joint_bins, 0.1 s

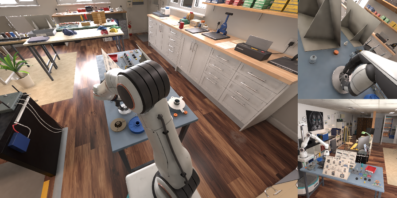R joints -21 22 108 -65 63 93, 621 78 31, 0 0 -100, 51 -86 0, 32, tips 22 40 176, 34 93 178, 9 93 178, -14 57 93, -31 56 84. Torso joints 460. Base. Head -22 45. Camera 17 127 689, 66 -27 -71, -37 -93 0

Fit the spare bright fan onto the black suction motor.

128 128 128 128 128 128 49 128 132 129 128 123 128 128 123 128 128 128 128 128 128 128 128 128 128 128 128 128
